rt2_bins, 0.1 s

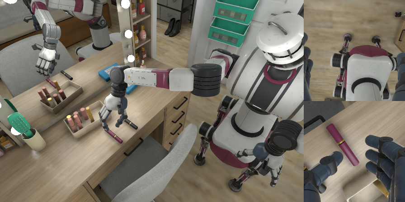R 712 -445 91, 45 6 -89, 81 -45 38, 33, tips 0 -26 145, 23 25 147, 0 24 147, -23 25 147. L 457 112 43, 0 0 -100, 0 -100 0, 126, tips 0 76 145, 23 -74 147, 0 -74 147, -23 -74 147. Camera 964 9 778, -51 -44 -74, -66 75 0

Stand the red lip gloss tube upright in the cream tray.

0 129 132 125 123 138 138 189 128 128 128 128 128 128 128 128 128 128 128 128 128 128 128 128 128 128 0 128 128 128 128 128 128 128 128 128 128 128 128
